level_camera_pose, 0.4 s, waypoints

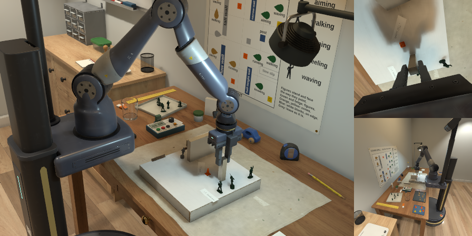R 170 735 1130, -1 100 0, 83 1 56, 28. Base. Camera 861, 1 45 89, 100 -2 0
R543684533499600500583501556028 B500500500

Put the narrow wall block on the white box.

R543676534500600499582501557028
